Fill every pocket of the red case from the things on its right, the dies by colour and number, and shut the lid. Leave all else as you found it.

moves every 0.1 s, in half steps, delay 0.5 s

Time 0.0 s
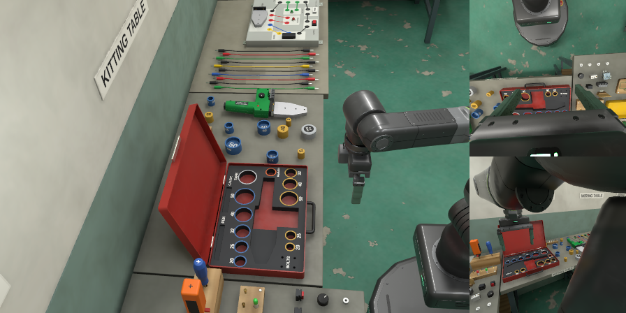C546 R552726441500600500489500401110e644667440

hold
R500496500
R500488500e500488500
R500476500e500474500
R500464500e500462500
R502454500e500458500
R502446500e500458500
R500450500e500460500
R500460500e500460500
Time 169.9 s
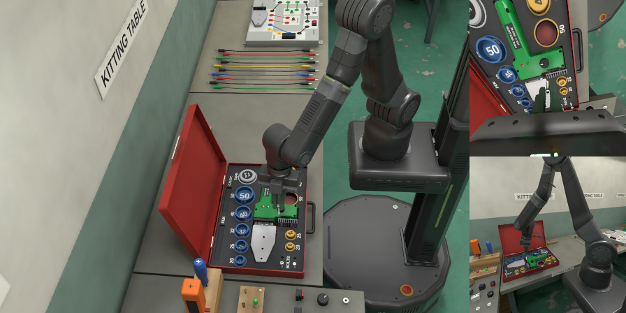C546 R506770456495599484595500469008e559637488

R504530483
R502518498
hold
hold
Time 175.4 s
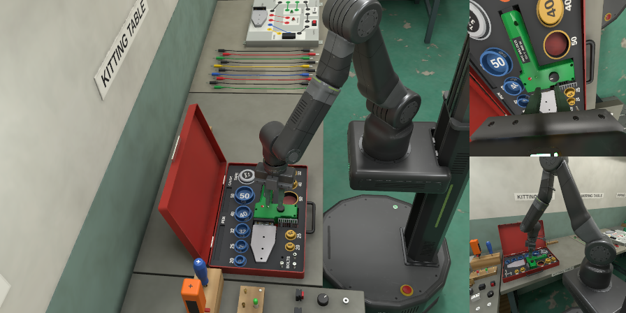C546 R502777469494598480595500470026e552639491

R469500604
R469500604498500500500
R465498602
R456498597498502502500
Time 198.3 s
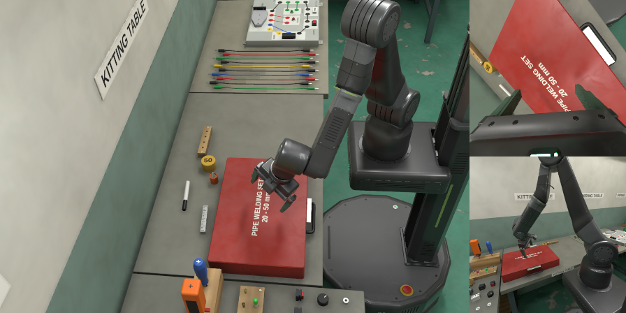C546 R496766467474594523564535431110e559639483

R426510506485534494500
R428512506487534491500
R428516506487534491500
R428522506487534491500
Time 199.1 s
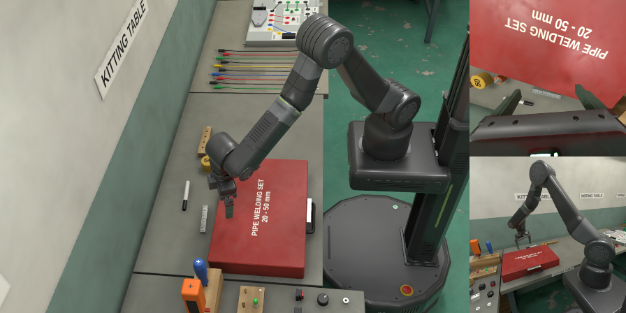C546 R463771469491599508521510403110e535652485

R498516502
R500508502
hold
hold
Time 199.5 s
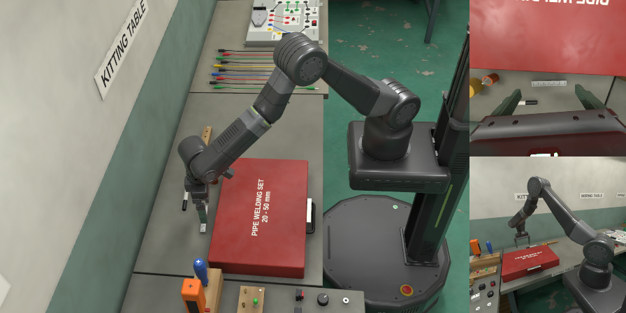C546 R449778470499600501498501400110e521663486

hold
hold
hold
R504496502
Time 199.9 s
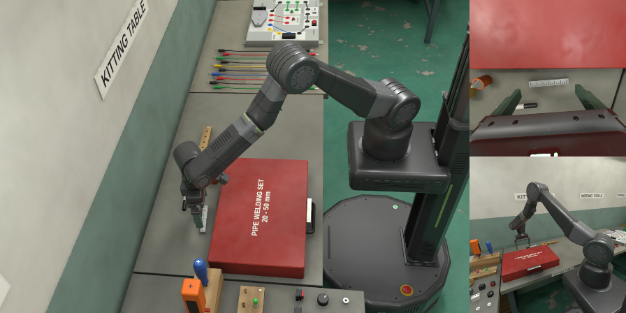C546 R447783470500600500495500400110e518667485

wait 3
R502508500
R502522500
R502536500
R502542500
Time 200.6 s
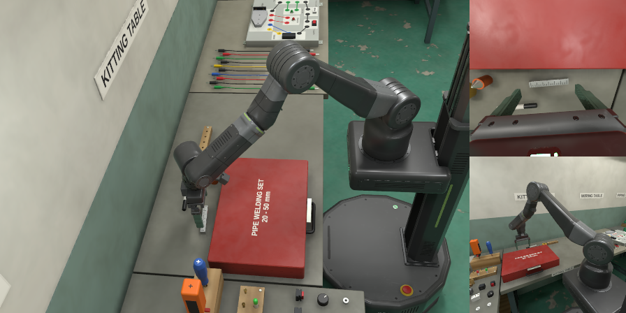C546 R447783470500600500495500400110e518667485

R504538500
R502528500
R502514502
hold
hold
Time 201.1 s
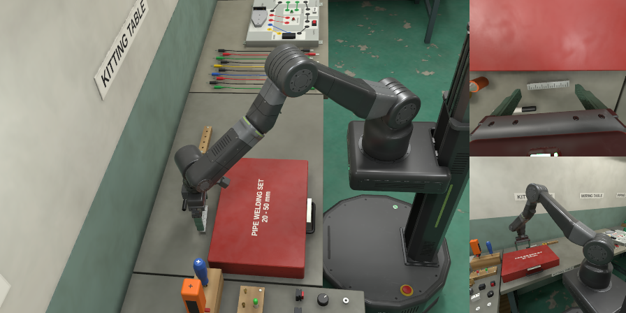C546 R447788470500600500495500400110e517669484

hold
R502498502500500500482
hold
hold
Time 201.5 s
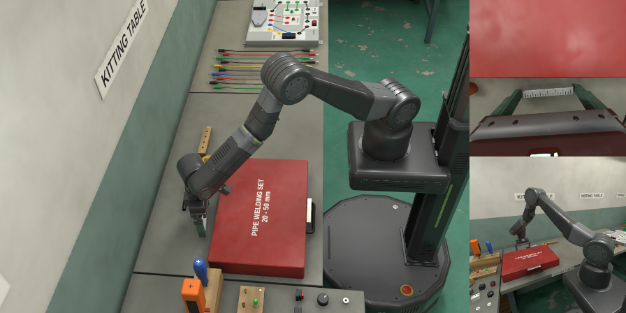C546 R447794469500600500495500400110e514673483

hold
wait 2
R502496500
R502482500498500502490
R502464502
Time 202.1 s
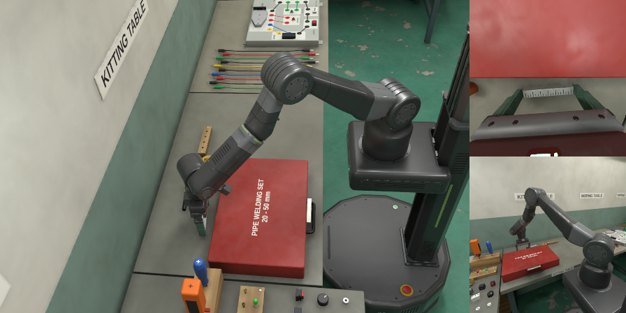C546 R447794469500600500495500400099e514673483

R505440510500500500500
R510424521
R521420542
R531430563500502500500
R539452582500504500500
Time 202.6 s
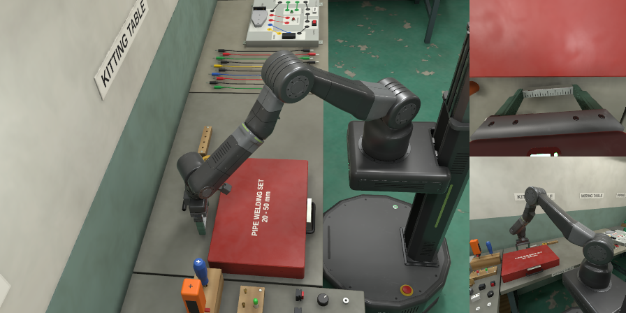C546 R447792469499600500495500400099e515672483

R544472596
R547488600500502500500
R547494602500504500500
R547498602
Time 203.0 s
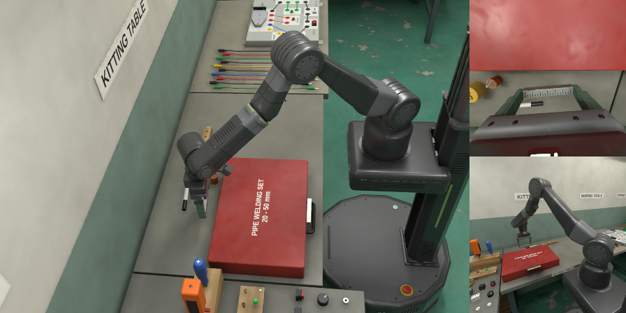C546 R450777476500600500495500400099e521662488

R547498602502504500500
R547498602
R547498602500504500500
R549504599
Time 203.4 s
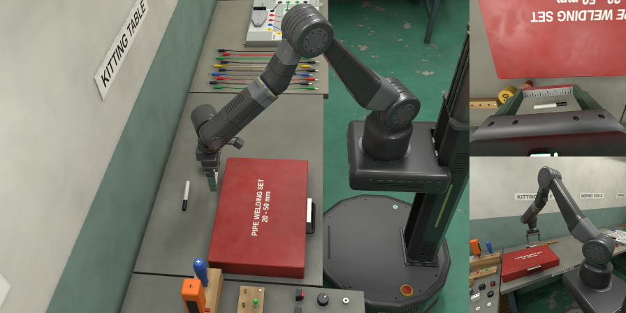C546 R460772496499600499492499400099e528652499

R547510598502502500500
R542528592502502500500
R537546581500504500500
R528564557
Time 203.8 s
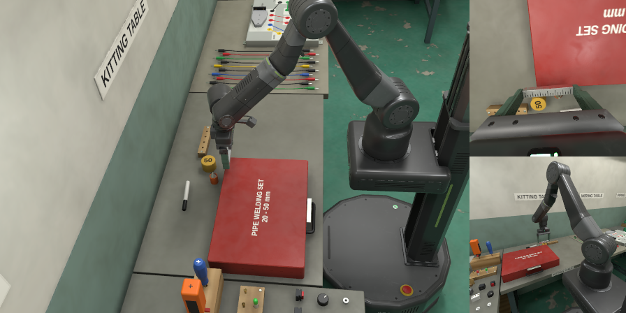C546 R469772518499600500490500401099e532646510

R520572536
R510562517502500500500
R505544506
R502528500
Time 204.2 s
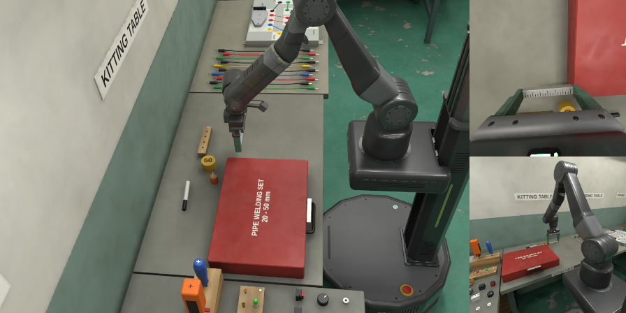C546 R479776539499600500488499401099e534644521

R502520498
hold
R502502500
hold
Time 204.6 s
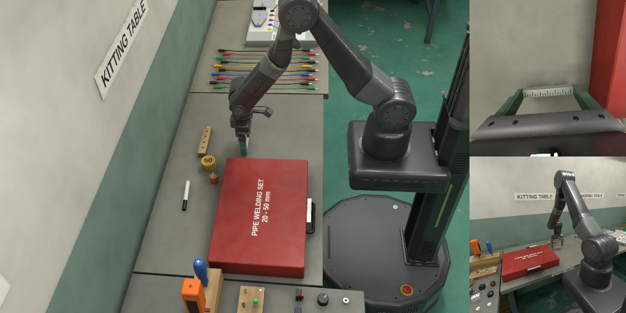C546 R482790546500600500487500401099e525651526

hold
hold
hold
hold
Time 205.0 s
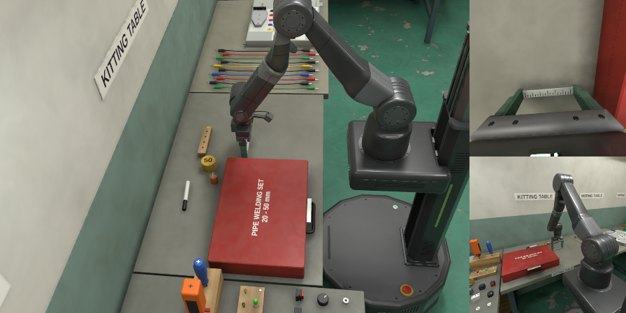C546 R482794546500600500487500401099e522654527

R500500498
hold
hold
hold
R502500500500500500510
R502500500500500500506
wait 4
R502490500
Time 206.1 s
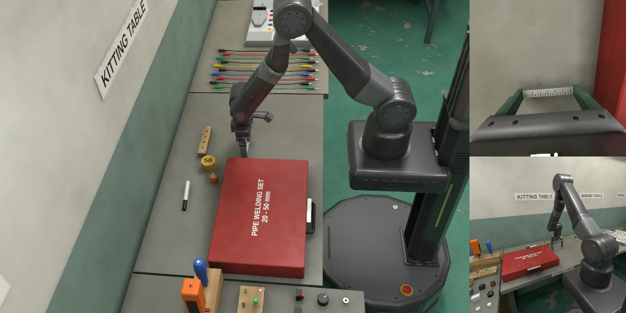C546 R482794545500600501487500401099e522654526

R502474500
R498454496500502500500
R491432491500508500500
R482424480500516500500
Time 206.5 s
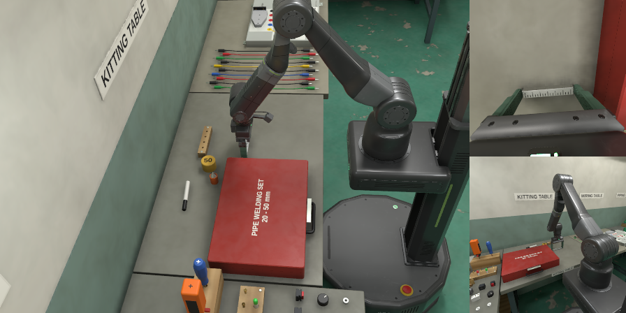C546 R482795545500600500487500401105e522654526

R468432467498526500500
R460452460498534500500
R455468457500538500500
R455480455500538500500
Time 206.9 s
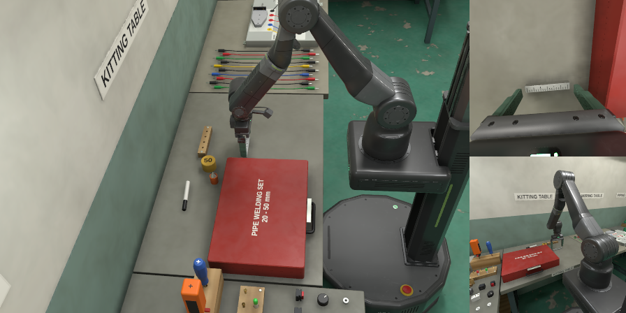C546 R481787545500600500485500401105e525651526

R455490455500538500500
R455494455500538500500
R455498455500538500500
R455498455498538502500
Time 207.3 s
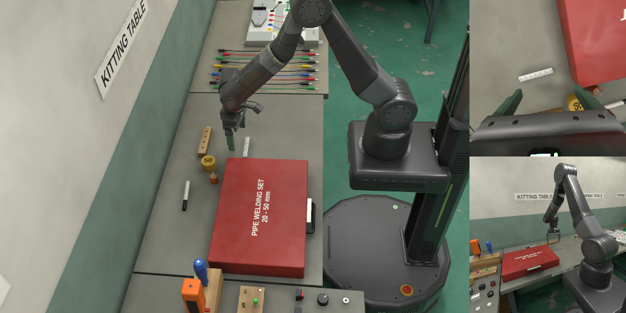C546 R474775538500600500465500406105e532645522

R455500455498538502500
R455498457500538500500
R455498457500538500500
R455498457500538502500
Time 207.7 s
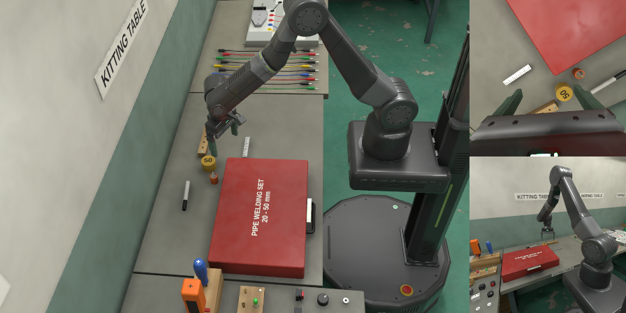C546 R464773528500600500439500420105e529648517

R457500454500538502500
R457500454498538500500
R455502457498538500500
R455506457500538500500
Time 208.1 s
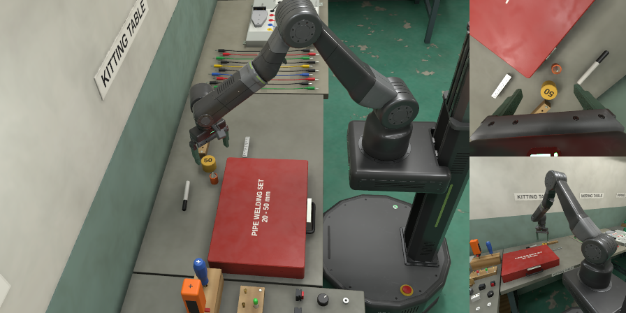C546 R454773518500600500419500441105e524653512

R455510457500538500500
R457520456500536502500
R462532462498534502500
R473536473498526500500
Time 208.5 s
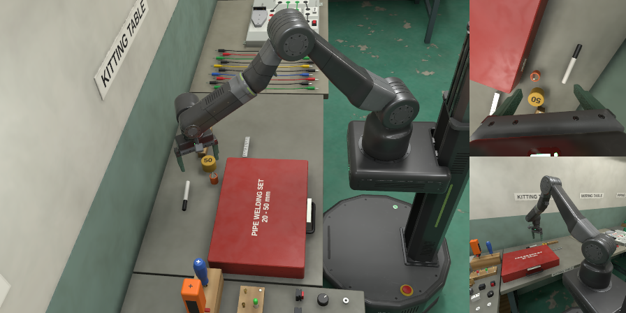C546 R443773508500600500406500467105e519658507

R484532486500514500500
R495522494500504502500
R500512500
hold
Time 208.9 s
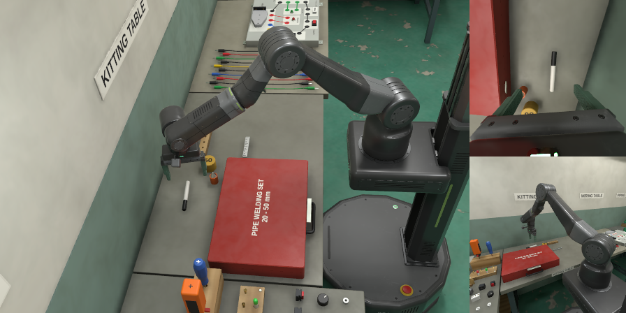C546 R434777498500600500400500495105e513667501

hold
hold
R502498500
R502500500
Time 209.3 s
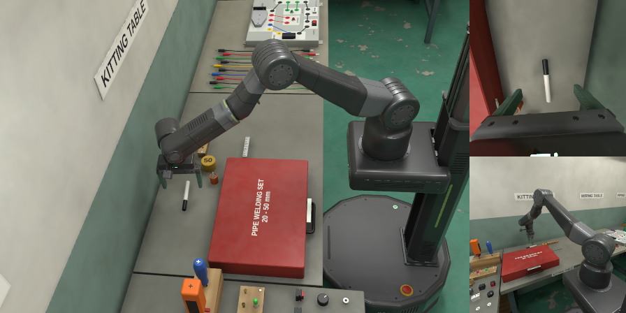C546 R430783495500600500400500504105e508674499

R502506502
R502514502
R504524502
R504532502
R504536504
R504536504
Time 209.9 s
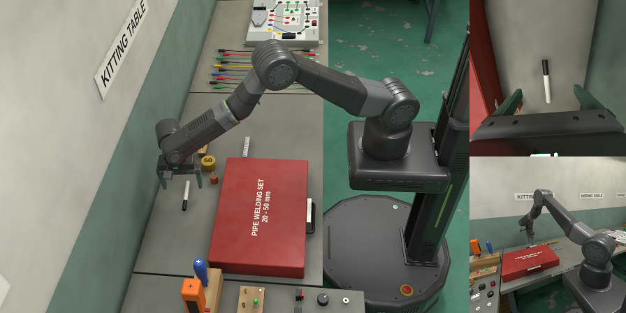C546 R430783495500600500400500504105e508674499

R504528502
R500518500
hold
R502502502
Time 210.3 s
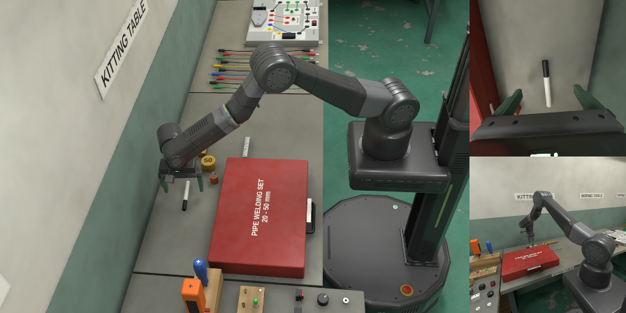C546 R431789495500600500400500504105e506677498

hold
hold
hold
hold
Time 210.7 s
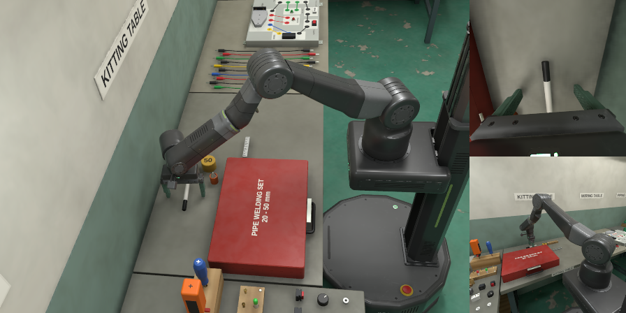C546 R431795495500600500400500504105e504680498

hold
R502496502
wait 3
R502498502500500500460
R502498502500500500460
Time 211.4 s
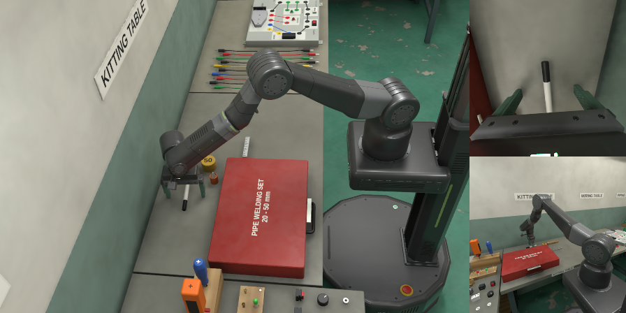C546 R431796495500600500400500504105e504680498

R502498502500500500460
R502498500500500500460
R500498500500500500460
R500498502500500500460
R502498502500500500460
R502498502500500500460
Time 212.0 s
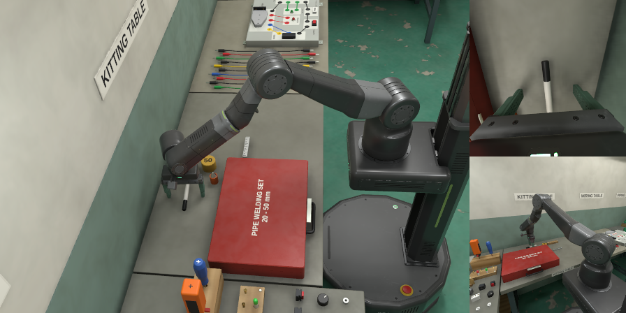C546 R431795496500600500400500504091e504680498

R502498500500500500476
hold
hold
hold
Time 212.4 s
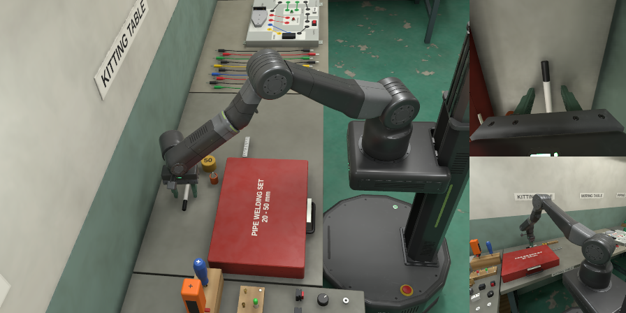C546 R431795496500600500400500504042e504680498

R502490502
R502476502
R504454504
R511432509
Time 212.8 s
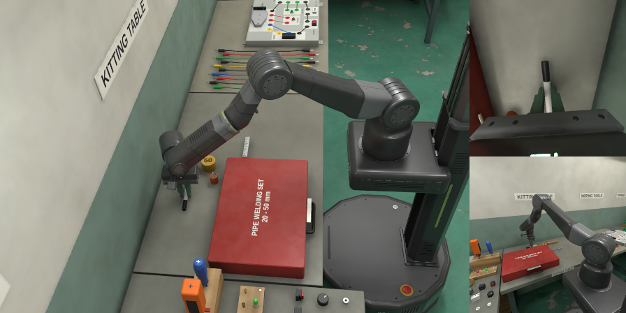C546 R431795495500600500400500504012e504680498

R526420519500502500500
R548422533
R567438547500502500500
R581462558500504500500
R587482563
